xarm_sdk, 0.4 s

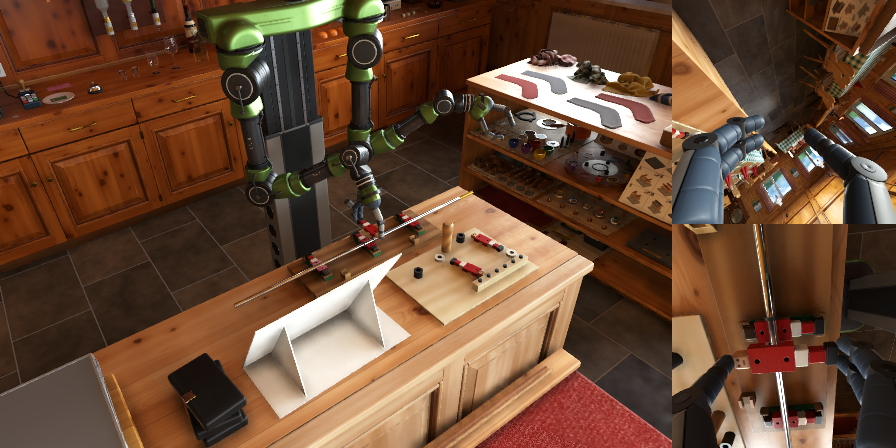R 379 -2 966, 0 0 -100, -100 1 0, 111, tips 0 -64 146, 12 65 147, -12 64 147. L 423 566 1143, 72 37 -58, 14 76 64, 43, tips 0 31 146, 12 -30 147, -12 -29 147. Base. Camera 1492 -835 1967, -69 44 -58, 57 82 -6
right.set_servo_cartesian([379.3, -1.8, 966.0, 179.8, 0.0, -90.7])
right.set_gripper_position(749)
right.move_thumb(0.0, -63.7, 145.9)
right.move_index(11.5, 64.6, 146.8)
right.move_middle(-11.5, 64.5, 146.8)
left.set_servo_cartesian([422.7, 566.0, 1143.0, 132.4, 29.9, 141.2])
left.set_gripper_position(290)
left.move_thumb(0.0, 30.7, 145.6)
left.move_index(11.5, -29.5, 146.6)
left.move_middle(-11.5, -29.4, 146.5)
base.move(0.0, 0.0, 0.0)

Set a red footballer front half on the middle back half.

right.set_servo_cartesian([379.2, -17.0, 954.9, 180.3, 1.1, -89.5])
right.set_gripper_position(650)
right.move_thumb(0.0, -52.9, 148.1)
right.move_index(11.5, 53.8, 148.7)
right.move_middle(-11.5, 53.7, 148.7)
left.set_servo_cartesian([422.5, 566.0, 1143.0, 132.4, 29.9, 141.2])
left.move_index(11.5, -29.6, 146.5)
left.move_middle(-11.5, -29.5, 146.4)
